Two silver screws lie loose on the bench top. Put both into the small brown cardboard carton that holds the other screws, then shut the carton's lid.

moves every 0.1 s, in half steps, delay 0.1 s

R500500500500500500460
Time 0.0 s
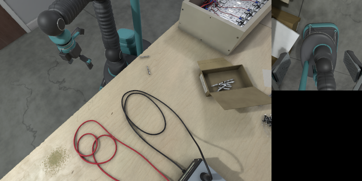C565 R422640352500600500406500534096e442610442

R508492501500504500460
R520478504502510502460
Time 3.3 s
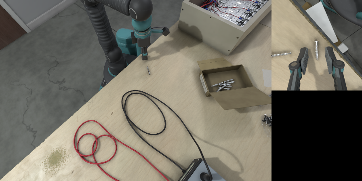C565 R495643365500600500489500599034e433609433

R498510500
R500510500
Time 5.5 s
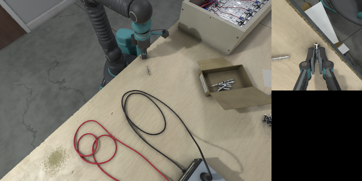C565 R495646365500600500490500600005e432609434

R523462488495484505500
R541446477493476507500
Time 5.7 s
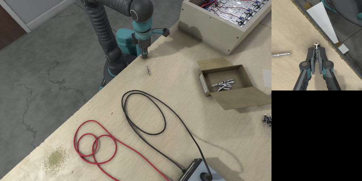C565 R497642364498600498484501599005e434609432

R555440467491470506500
R566446459489464504500
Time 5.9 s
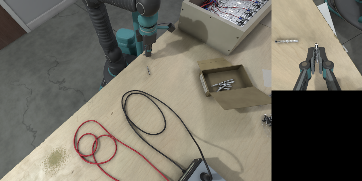C565 R503635360496600495474504596005e439609426

R573458454487462502500
R580472450488464500500
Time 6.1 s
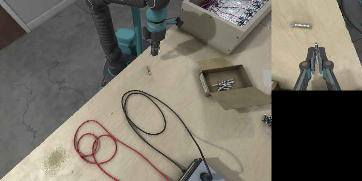C565 R511630355496599490460508591005e446609420

R585482448488464500500
R587490445488462500500
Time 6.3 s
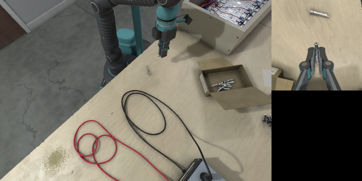C565 R518628351497599487452510587005e450610417

R589496445486462498500
R589500445486464498500
